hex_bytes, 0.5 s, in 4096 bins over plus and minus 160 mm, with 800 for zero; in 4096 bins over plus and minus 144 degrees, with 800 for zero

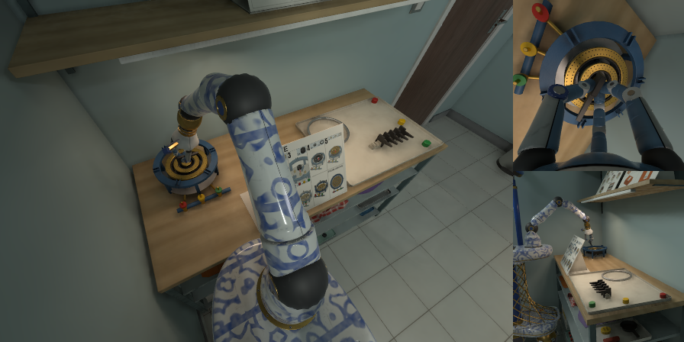R -286 631 563, -37 93 6, -45 -23 86, 2, tips 0 -14 146, 5 5 145, -5 5 146. Base. Camera 1600, 0 79 62, 100 0 0

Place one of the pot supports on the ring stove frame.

803801803800800800E968008008008008008008008008008008A1800
